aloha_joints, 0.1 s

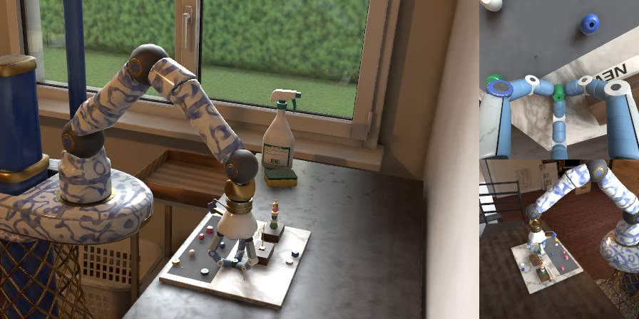R joints 13 39 -3 89 2 52 -50, 559 -138 12, 0 0 -100, 84 54 0, 16, tips 0 -17 133, 14 8 133, -13 8 133. Torso joints 535. Base. Camera 912 -1183 731, -30 88 -38, 94 35 6
[0.234, 0.682, -0.051, 1.556, 0.040, 0.903, -0.865, 0.11, 0.000, -0.017, 0.133, 0.014, 0.008, 0.133, -0.013, 0.008, 0.133, 0.535, 0.000, 0.000, 0.000]

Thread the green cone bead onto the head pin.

[0.234, 0.684, -0.051, 1.555, 0.040, 0.902, -0.865, 0.00, 0.000, -0.013, 0.130, 0.008, 0.005, 0.130, -0.008, 0.005, 0.130, 0.535, 0.000, 0.000, 0.000]
